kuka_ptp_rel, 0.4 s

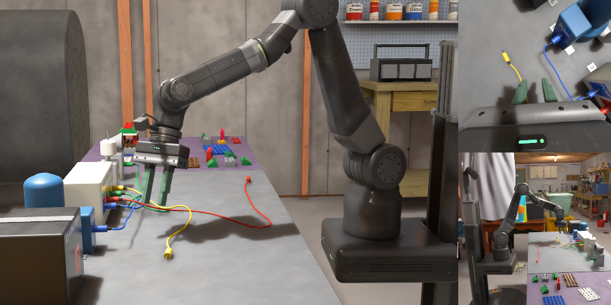R joints -25 34 77 17 52 -48, 586 236 848, 16 33 -93, 90 -43 0, 30. Torso joints 289. Base. Camera 421 1417 1189, 0 -98 -20, -100 0 -1

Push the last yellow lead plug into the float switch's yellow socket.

PTP_REL {A1 -5.66, A2 2.66, A3 -3.31, A4 2.56, A5 3.48, A6 -10.43}
